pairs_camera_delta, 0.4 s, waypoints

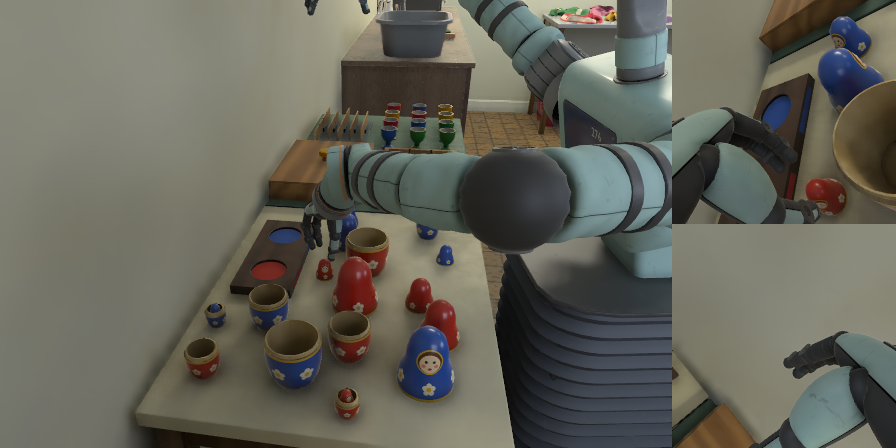R 4 -390 905, 1 87 49, -100 1 1, 81, tips 13 -10 103, 18 89 104, 3 90 105. L -21 41 847, 1 87 49, 57 40 -72, 34, tips 13 -16 105, 20 -63 105, 5 -63 105. Base. Camera 508, -1 -87 -49

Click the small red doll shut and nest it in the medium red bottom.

R: position x=+0 y=+0 z=+0 rotation rx=+0.1 ry=+0.0 rz=+0.0 | L: position x=+2 y=+27 z=+14 grip=+1 thumb thumb_x=+0 thumb_y=+0 thumb_z=+0 index index_x=+0 index_y=+0 index_z=+0 middle middle_x=+0 middle_y=+1 middle_z=+0 | base forward=+0 left=+0 turn_left=+0.0
